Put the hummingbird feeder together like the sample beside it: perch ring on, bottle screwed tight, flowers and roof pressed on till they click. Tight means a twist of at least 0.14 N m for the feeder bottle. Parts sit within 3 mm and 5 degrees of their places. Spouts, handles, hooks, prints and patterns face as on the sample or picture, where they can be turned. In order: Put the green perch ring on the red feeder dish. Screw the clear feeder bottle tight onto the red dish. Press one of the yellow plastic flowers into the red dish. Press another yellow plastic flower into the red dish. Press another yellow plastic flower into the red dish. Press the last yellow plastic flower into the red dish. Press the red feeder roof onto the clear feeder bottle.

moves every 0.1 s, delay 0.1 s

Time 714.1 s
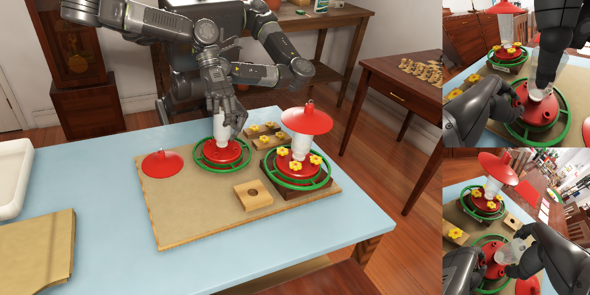C538 R501610435499600500547500412061t515509624i523585625m506584625r490540566l478539560e413541451 L506635446472581449412500548003t517465624i517440625m507455562r490457556l478458551e571609506

R500499499500454500500
R500499500500459500500e484515501 L500503501
R501498499500473499500
R501499500500487499500
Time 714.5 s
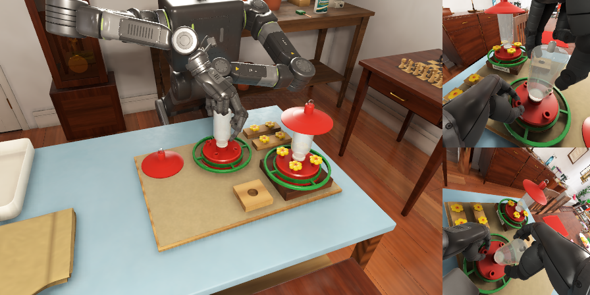C538 R501609435499600499589500455061t515509624i523585625m506584625r490540566l478539560e402548452 L506635445472581449412500548003t517465624i516440625m507455562r490457556l478458551e571609506

hold
hold
hold
hold
hold
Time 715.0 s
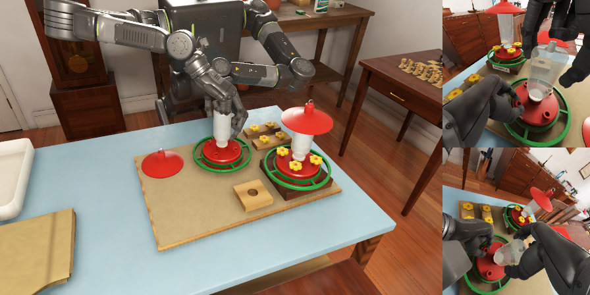C538 R501609434500600499594499466061t515509624i523585625m506584625r490540566l478539560e401549452 L506635445472581449412500548003t517465624i516440625m507455562r490457556l478458551e571609506

R500500501500500501500
hold
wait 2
Rt500506500i500495500m500495500
Rt500511500i500489500m500489500
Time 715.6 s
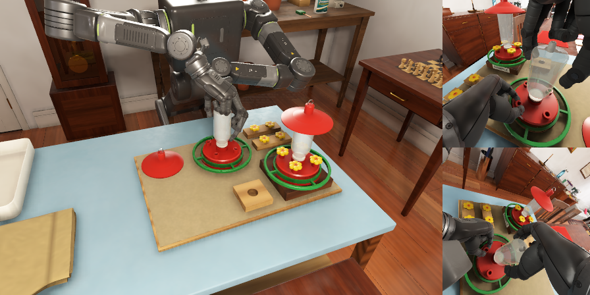C538 R501610434500600499594500466061t515509624i523584625m506584625r490540566l478539560e402549452 L506635445472581449412500548003t517465624i516440625m507455562r490457556l478458551e571609506

Rt500512500i500488500m500488500
Rt500501500i501500500m500499500
Rt501507499i500499499m500498498r500500499l501500499
Rt501516497i499495499m500494497r500500497l501500497
Rt502521496i499491499m500491497
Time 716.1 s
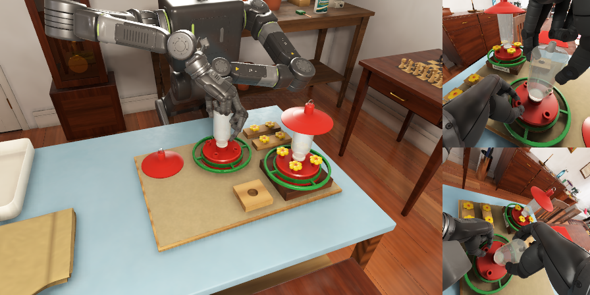C538 R501610434500600499594500466047t515516624i524577625m506578625r490540565l479539559e402549452 L506635445472581449412500548003t517465624i516440625m507455562r490457556l478458551e571609506

Rt501519497r500500497l501500497
Rt501521496i499489498m500488497r500500497
Rm500488498l500500498
Rr500500497l500500498
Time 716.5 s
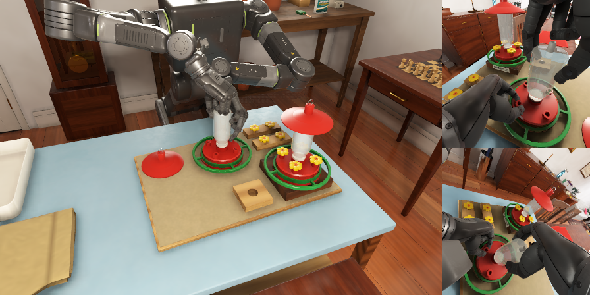C538 R501610434500600499594500466045t515517624i524577625m506578625r490540562l479539556e402549452 L506635445472581449412500548003t517465624i516440625m507455562r490457556l478458551e571609506

Rt502521496i499490499l500500498
R501500501500504500500r500501497l500501498
R501502501500511500500
R500503502500520500500
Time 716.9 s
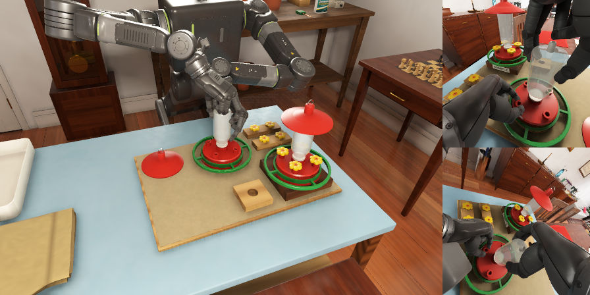C538 R501610434500600500593500463045t515517624i524576625m506577625r490540558l479540553e402549452 L506635445472581449412500548003t517465624i516440625m507455562r490457556l478458551e571609506

R500502502500529500500r500501499l500501498e511486501
R500503502500539500500e518489497
R500503501500549500500e530491493
R500503501500557500500r499501499l500501499
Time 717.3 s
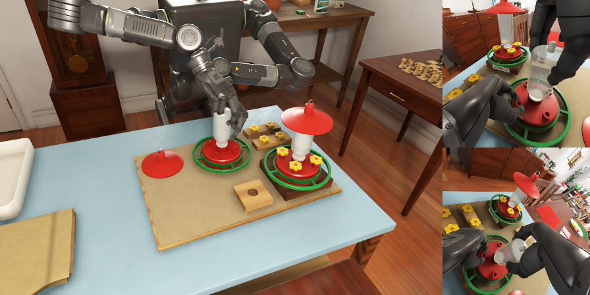C538 R501610434500600499571500429045t515517624i524576625m506577625r490541557l478541551e405545452 L506635445472581449412500548003t517465624i517440625m507455562r490457556l478458551e571609506

R500503501500560500500
R500503501500560500500
R500503502500560501500e560488498
R500503502500560501500e561488503
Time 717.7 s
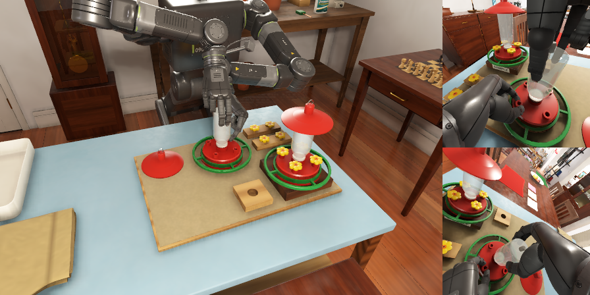C538 R501610434501600499502499400045t515517624i524576625m507577625r490542556l478542551e422541449 L506635445472581449412500548003t517465624i517440625m507455562r490457556l478458551e571609506

R500503502500561501500
R500503502500560500500e548500504
R499503502501560500500e544501506
R499503502501560500500e540500508
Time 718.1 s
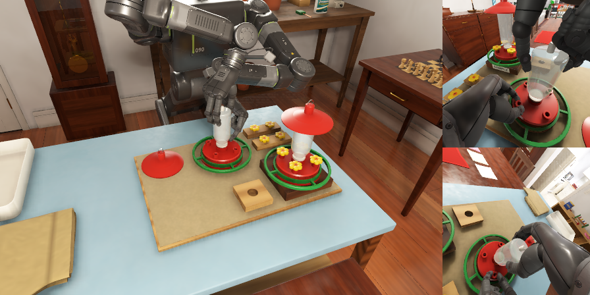C538 R501610434501600499431500428045t515517624i524576625m507577625r490542556l478542551e443538450 L506635445472581449412500548003t517465624i517440625m507455562r490457556l478458551e571609505

R500503503501560500500
R500503503501561500500
R500503503501560500500
R500503502501561500500
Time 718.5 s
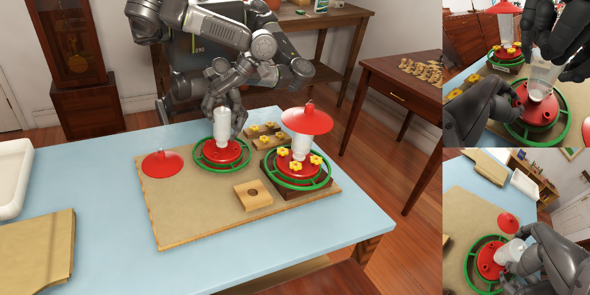C538 R501610434500600499400500497045t516517624i524576625m507577625r490542556l478542551e454539452 L506635446472581449412500548003t517465624i517440625m507455562r490457556l478458551e571610505

R500503503500560500500e501515494 Lt500486496
R500503502500560499500
R500503502500559499500
R500503502501560499500e475506492
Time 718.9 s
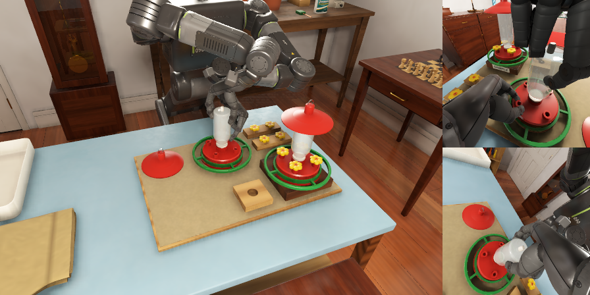C538 R501610434499600498427501568045t517517624i524576625m507577625r490542556l478542551e455545449 L506635446472581449412500548003t517465624i517440625m507455562r490457556l478458551e571609506

R500503502501560499500
R501502502500561499500t499522496m499490498r500501500
R501503502500561499500
R501503502500560499500
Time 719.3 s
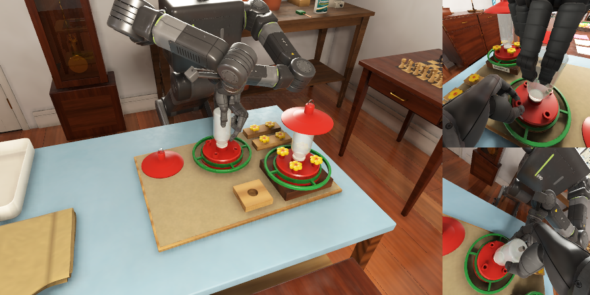C538 R501610434499600499496501600045t516516624i524576625m506576625r490542556l478542551e444546447 L506635446472581449412500548003t517465624i517440625m507455562r490457556l478458551e571610505

R501503502500560499500e443500500
R501502501500557499500
R501502501500550498500e451502505
R501502501500537498500
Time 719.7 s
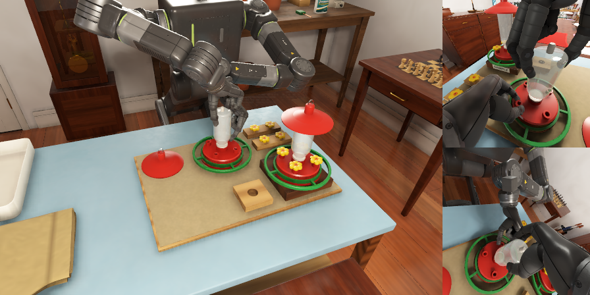C538 R501610435499600499559501581045t513516624i524575625m506576625r490543556l478542551e425544447 L506635446472581449412500548003t517465624i516440625m507455562r490457556l478458551e571609506

R502502500500520499500t506523496
Rt510523496i498493499
R503502499t513523496
hold
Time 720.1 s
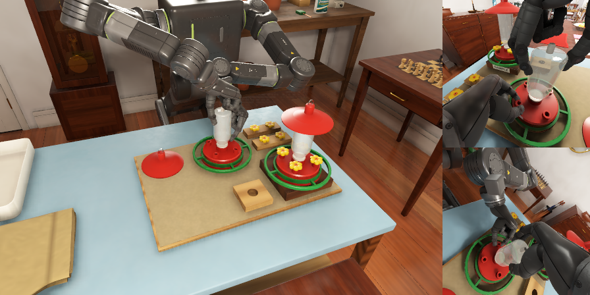C538 R501610435499600500581501558044t507516624i525574625m507577625r490543556l478542551e416543449 L506635446472581449412500548003t517465624i517439625m507455562r490457556l478458551e571609506

Rt511519497i498494499m499491498 Lt500490497i501513496
Rt504507500i499498500m500496500 L500502501t500496499i500505499
R501502500500502500500t499500500i500499500m500501500 L500500501t500501500i500499500
Rt498499500i500501500 L501494503t500501500i500499500
R501500501t499499500i500501500m500502500 L503486506t500502500i500498500
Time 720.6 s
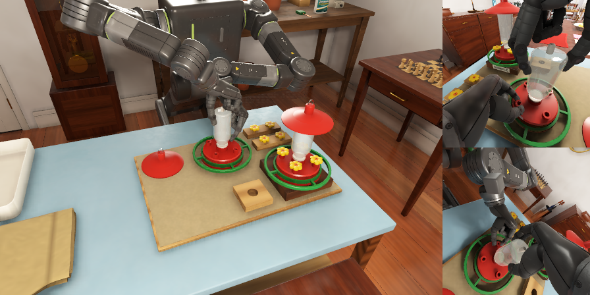C538 R501611435500600500581501558046t509516624i525575625m507577626r490543556l478542551e416543449 L506635446472581449412500548004t517465624i516439626m507455562r490457556l478458551e571609506

R501490501t499498500i500502500m500503500 L511477512501504499500t500502500i500498500e514487501
R500477502t501495500i500506500m500505500r500500501l500500501 L520475519502508497500t500506500i500495500m500500501r500501501l500500501e527482508
R497464500499502500500t504493500i499510500m500507500r500499502l500498504 L529483522504513495500t499511500i499490500m500501505r500502503l500502504e539481518
R493458497500504500500t505495500i499507500m500504500r500498506l501497504 L534493522506517493500t499512500i499490500m500502507r500503505l500501503e544483527
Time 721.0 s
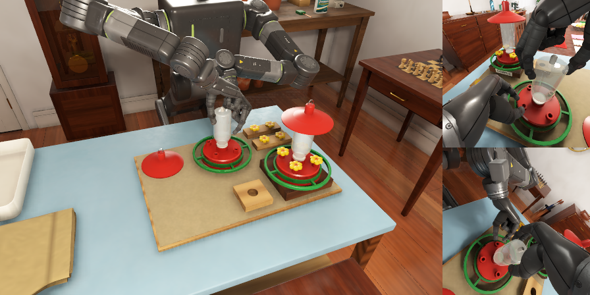C538 R501609434500600500582500557051t508513624i525577625m507580626r490543556l478542551e416542450 L509630448471582451414500551008t517468624i516436626m507455562r490457556l478458551e576605506

R481463490500509500500t505498500i499503500r500499504l501499503 L536501521507519492500t499509500m500502508r500501506l501502505e547484534
R469472484500514500500l501498503e468497512 L536502520507520492500m500500506r500501504l501500503e545484538
R460480479500518500500t502500500r500500502l501499503e460505512 L536502520507520493500m500500504r500501503l500500503e543483542
R457484478500520500500e460512512 L535502520507520493500r500500502l500500502e540482545
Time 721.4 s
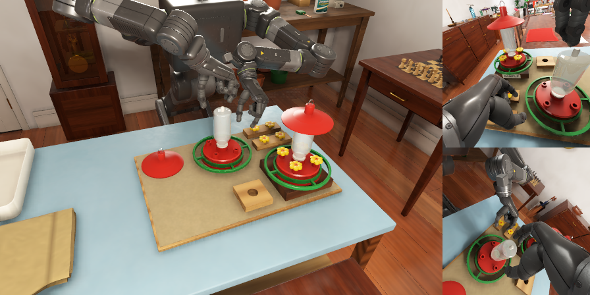C538 R495594431500600500588501548063t514508624i524585626m507585626r490541561l478539555e409538454 L523628457470589466429503571025t515481625i515425626m507457572r490460563l478460556e592599518

R458489478500520500500t501500500r500500502l500500502e462515511 L535502520506519493500r500500502e535481545
R458493478500519500500r500500502e466514512 L535503520506519492500m500500501r500500502
R457499478500519500500r500500502e467518512 L533503519506518493500l501500501
R458502478500519501500l500501501e470519512 L528502517506516494500
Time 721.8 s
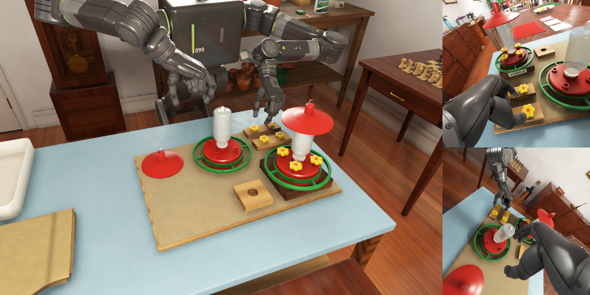C538 R479590422500600500597500524063t515508624i524585626m507585626r490541564l478538558e394543459 L536629465472594481450503587026t515482625i515425626m507457574r490460565l478460558e606592535

R463505481500516501500r500499501e476515511 L518501511504510496500
R471504484500513500500r500499501e483510509
R484502492499507500500 L502499501500501500500
R493501497 L500500501
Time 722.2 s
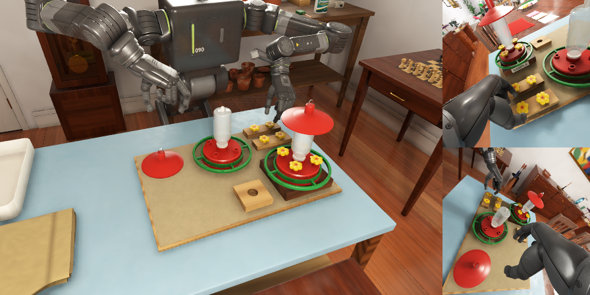C538 R464591415500600500600500502063t515508624i524585626m507585626r490540566l478539559e384548463 L544630470476596490464500593026t515482625i515425626m507457574r490460566l479460559e611588545

hold
hold
L500499501
hold
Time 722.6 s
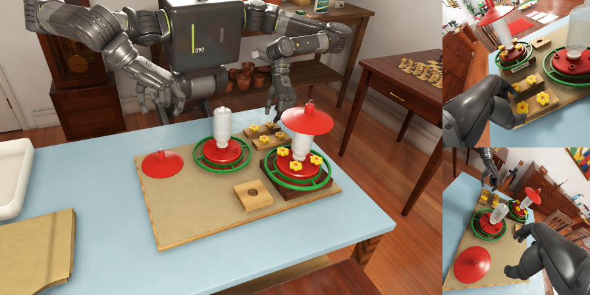C538 R462592414500600499600500500063t515508624i524585626m507585626r490540566l478539559e383549464 L544630470475596490464500593026t515482625i515425626m507457574r490460566l479460559e612588545

hold
R501498502
hold
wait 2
L500507502500500499500
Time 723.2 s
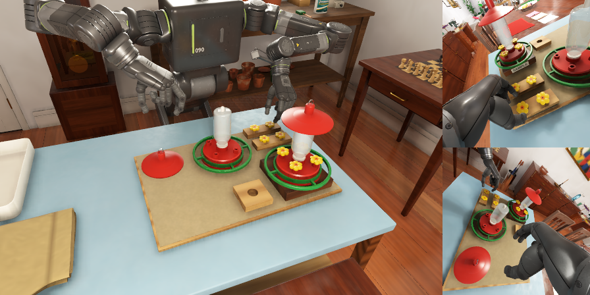C538 R463592414500600499600500500063t515508624i524585626m507585626r490540566l478539559e383549464 L544630470475596490464500593026t515482625i515425626m507457574r490460566l479460559e612588545

L499515502501500499500
L499520502
L500517501
hold
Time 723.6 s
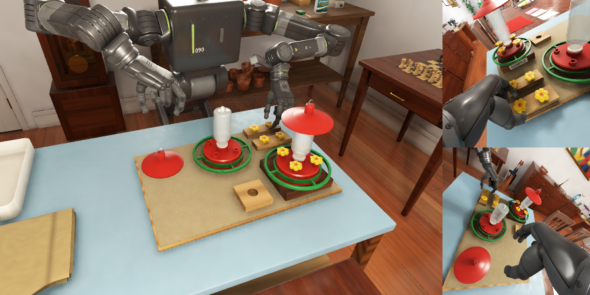C538 R463592414500600499600500500063t515508624i524585626m507585626r490540566l478539559e383549464 L544636470476597491464500593026t515482625i515425626m507457574r490460566l479460559e611590544

L501503501
L500500501
hold
hold
